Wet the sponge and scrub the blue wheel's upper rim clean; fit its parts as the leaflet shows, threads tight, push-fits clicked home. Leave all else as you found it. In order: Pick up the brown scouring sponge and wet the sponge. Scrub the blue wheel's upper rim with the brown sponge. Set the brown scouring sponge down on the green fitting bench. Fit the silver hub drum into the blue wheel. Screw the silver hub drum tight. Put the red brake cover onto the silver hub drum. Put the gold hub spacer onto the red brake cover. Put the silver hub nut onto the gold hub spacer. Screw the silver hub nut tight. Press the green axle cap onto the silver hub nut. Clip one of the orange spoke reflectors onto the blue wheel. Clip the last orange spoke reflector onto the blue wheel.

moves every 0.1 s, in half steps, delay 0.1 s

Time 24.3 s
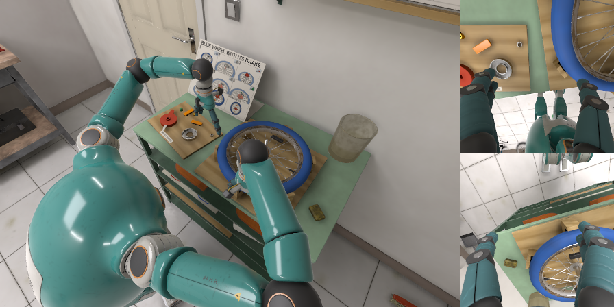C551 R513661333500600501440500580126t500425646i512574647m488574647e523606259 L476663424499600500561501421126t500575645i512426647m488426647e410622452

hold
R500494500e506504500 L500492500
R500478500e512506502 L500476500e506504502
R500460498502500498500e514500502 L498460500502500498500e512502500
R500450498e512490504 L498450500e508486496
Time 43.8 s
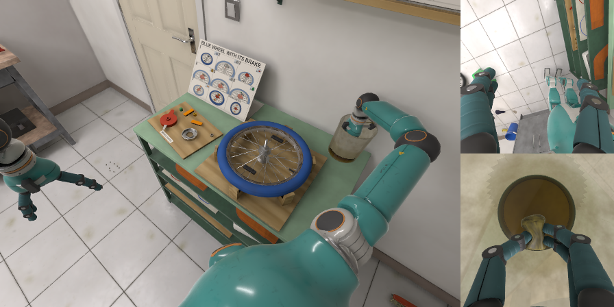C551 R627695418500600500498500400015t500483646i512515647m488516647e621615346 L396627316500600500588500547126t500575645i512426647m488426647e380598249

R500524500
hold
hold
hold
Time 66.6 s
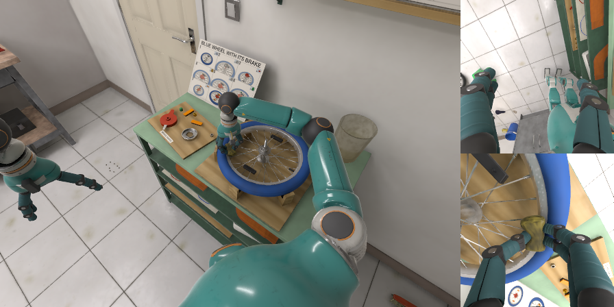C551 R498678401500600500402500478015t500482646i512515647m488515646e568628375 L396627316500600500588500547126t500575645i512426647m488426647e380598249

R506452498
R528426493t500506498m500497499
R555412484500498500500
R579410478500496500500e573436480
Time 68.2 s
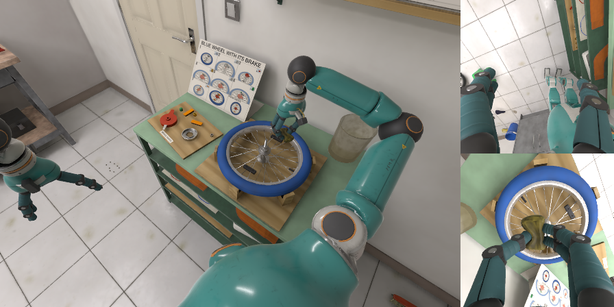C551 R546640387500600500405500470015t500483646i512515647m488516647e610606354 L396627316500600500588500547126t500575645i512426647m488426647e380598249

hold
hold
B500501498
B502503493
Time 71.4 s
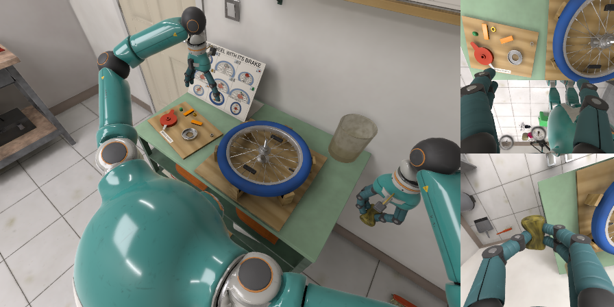C551 R593640313500600500439500579015t500483646i512515647m488516647e585606242 L475627429500600500574500433126t500575645i512426647m488426647e407598421

hold
hold
hold
hold
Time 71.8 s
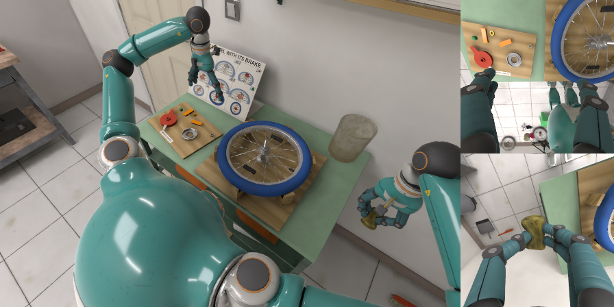C551 R593640312500600500440500580015t500483646i512515647m488516647e584606241 L476627429500600500574500433126t500575645i512426647m488426647e408598422

hold
R498510508500498500500
R494524516500492500500
R491540524500474500500
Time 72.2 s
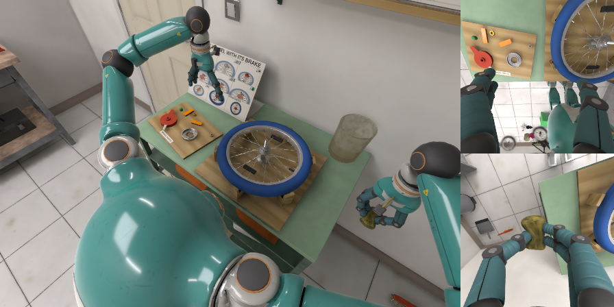C551 R593643313500600500438500578015t500483646i512515647m488516647e585607242 L476627429500600500574500432126t500575645i512426647m488426647e408598422

R487552532500456500500
R485566544500446500500
R480580553500440502500
R478588557500438502500
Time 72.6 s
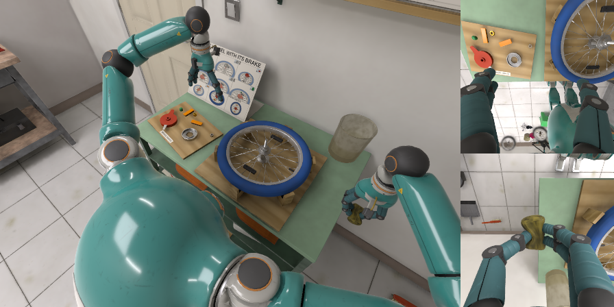C551 R589657323500600499413500549015t500483646i512515647m488516647e588613250 L476627429500600500574500433126t500575645i512426647m488426647e408598422

R478592559502436500500
R478592559502436500500
R478592559502438500500
R482594551502440500500e507544548
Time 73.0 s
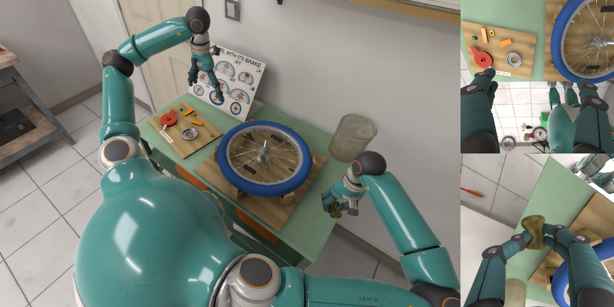C551 R584678336499600500400499502015t500483646i512515647m488516647e591624262 L476627429500600501574500432126t500575645i512426647m488426647e408598422

R487592538502446500500
R491580520502464500500
R498566506500482500500
R500550500500492498500
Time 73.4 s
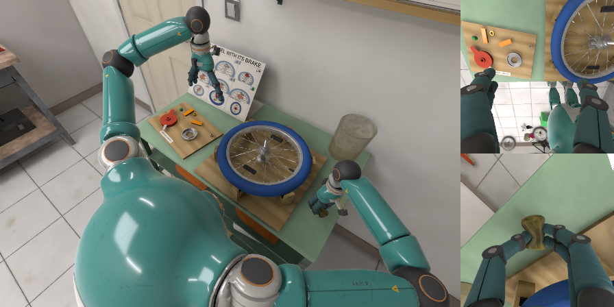C551 R583696341499600499404499473015t500483646i512515647m488516647e592632267 L477627429500600500574500432126t500575645i512426647m488426647e408598422

R500534500
R500516500
hold
hold
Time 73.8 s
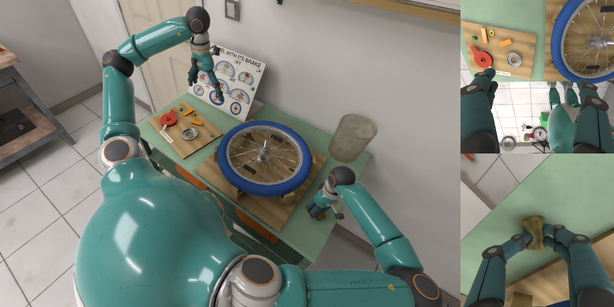C551 R583701342500600500404500472015t500483646i512515647m488516647e592634268 L476627429500600500574500432126t500575645i512426647m488426647e408598422

Ri500496499
Rt500500499i500501500m500501500
Rt500490500i500511500m500510500
Rt500484500i500517500m500516500
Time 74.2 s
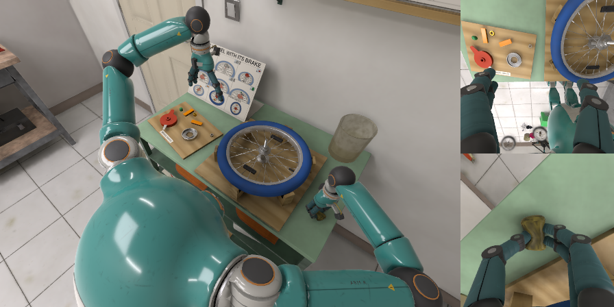C551 R583701341500600500404500472023t500479646i512519647m488519647e592634268 L476627429500600500574500433126t500575645i512426647m488426647e408598422

Rt500486499i500515499m500515499
Rt500490499i500510499
Rt500497500i500504500m500504500
Ri500501500
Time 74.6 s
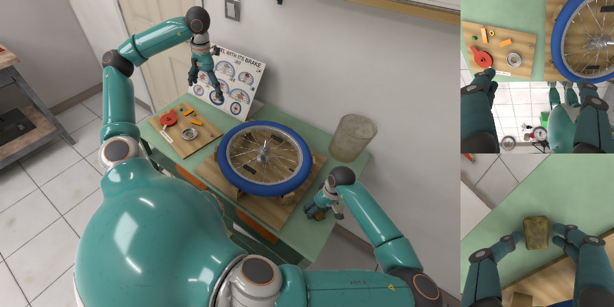C551 R583701341500600500404500472051t500465645i512533646m488533646e592634268 L477627429500600500574500433126t500575645i512426647m488426647e408598422

Rt500501500
hold
hold
R500482500500502500500t500508500i500492500m500492500 L496510502500496500500
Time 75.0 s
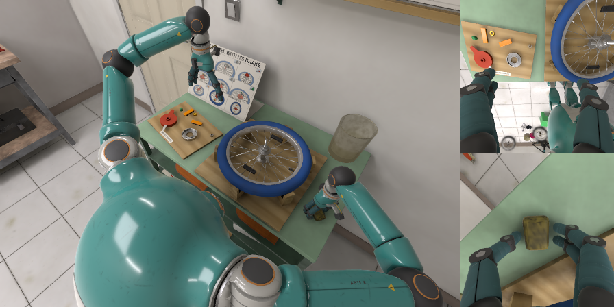C551 R583701341500600500404500472051t500466645i512533647m488534647e592634268 L477627429500600500574500432126t500575645i512426647m488426647e408598422

R500458500500504500500t500512500i500488500m500488500 L492520504500492500500
R500430500500506500500t500512500i500488500m500488500 L488528508500480500500
R500408502500506500500t500512500i500488500m500488500 L486532508500464500500
R494398508500508500500t500512500i500488500m500488500 L482538509498444500500
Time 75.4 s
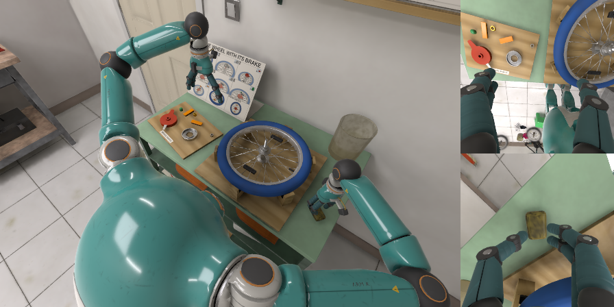C551 R583686342500600500403500476024t500479646i512520647m488521647e592628267 L474633431500600501584500445126t500575645i512426647m488426647e404600422

R483400518500508500500t500504499i500496499m500496499 L480544511498428500500t500496500i500504500m500504500
R463424543498508500500t500514494i500488496m500488496 L478548511500418500500t500488500i500512500m500512500
R442452568498508502500t500503499i500497499m500497499 L478550511500414498500t500488500i500512500m500512500
R432470578500508502500t500512496i500491497m500490497e487490592 L480550513498412498500t500490500i500511500m500511500
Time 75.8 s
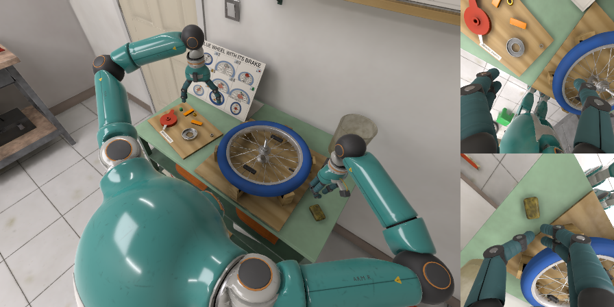C551 R574669351500600500402500482001t500491642i512510645m488510645e591623279 L469643433500600501600500503111t500565646i512437647m488437647e397603421

R436478572500508500500t500497503i500501502m500501502 L480550513498410500500t500493500i500511500m500511500
R450484555t500503499i500497499m500497499 L478550511498408500500t500495500i500511500m500511500
R467490535500504500500t500494503i500504502m500504502 L478550509498410500500t500495500i500504500m500504500
R483494518 L478548511500410500500t500494500i500504500m500504500e474502489
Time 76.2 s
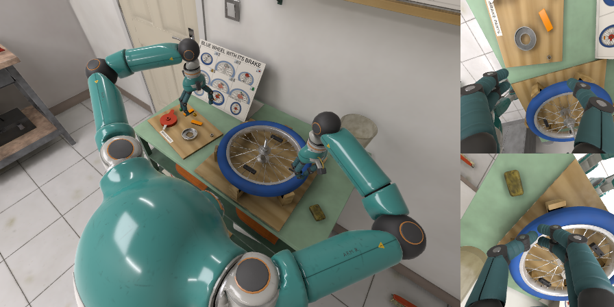C551 R563665363500600500401500487000t500492643i512508645m488508645e587621294 L464654436500600500575500566092t500557646i512448647m488448647e392605419

Ri500503502 L478548511500410500500t500501500e478500489
Rm500501501 L478548511498410500500t500489501i500513500m500513500e480504491
L480550511498410500500t500497500i500501500m500501500e484506494
L480550513500408500500t500491500i500505500m500505500
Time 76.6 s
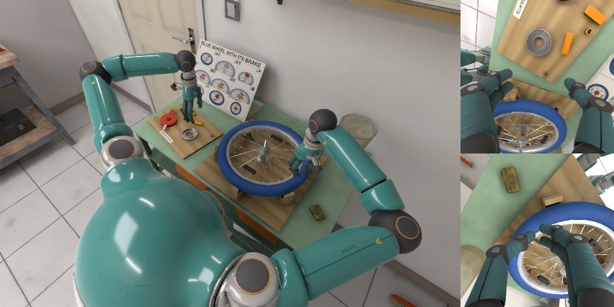C551 R562665364500600500401500487006t500488645i512511647m488511647e587621295 L460664438500600500524500597079t500551647i512455647m488455647e388605417

L478550513500408500500t500501499i500495500m500495500
L478550511498408498500t500502499
L478548511498410498500
L480546511500412500500
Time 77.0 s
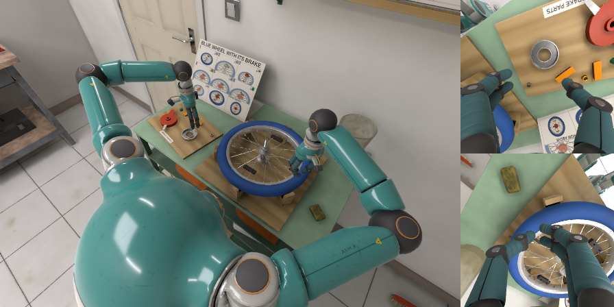C551 R562665364500600500401500487006t500488645i512511647m488511647e587621294 L454677441501600500449500586082t500551646i512451647m488451647e384607416

L482542509500416500500
L486534508498430500500
L488528506498444500500
L492520506500464500500
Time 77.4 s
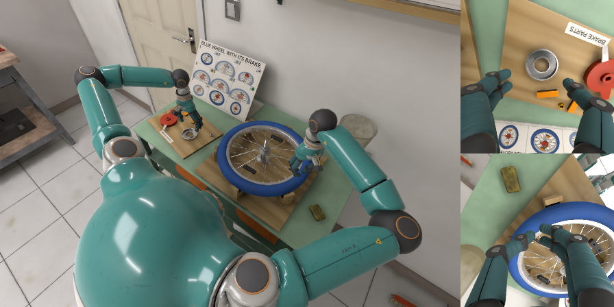C551 R562665364500600500401500487006t500488645i512511647m488511647e587621294 L451685443500600500412500547083t500551646i512451647m488451647e383608415

L494514504500480500500
L496506502500490500500
L498502500
hold
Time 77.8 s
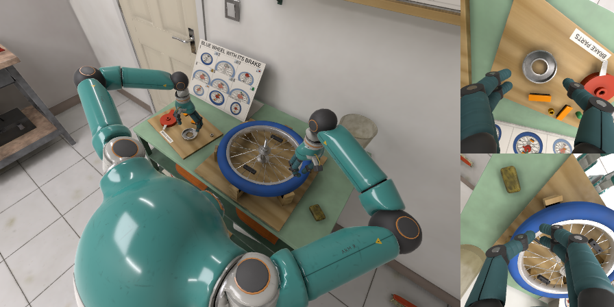C551 R562665364500600500401500487006t500488645i512511647m488511647e587621294 L450686443500600500407500538083t500551646i512451647m488451647e383609415

hold
hold
hold
hold
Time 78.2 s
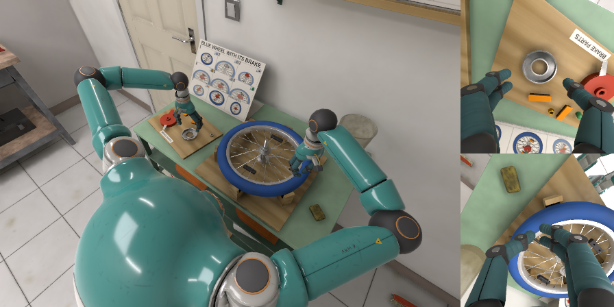C551 R562665364500600500401500487006t500488645i512511647m488511647e587621294 L450686443500600500407500538083t500551646i512451647m488451647e383609415

L498512498
L494526496
L494542496
L496552498
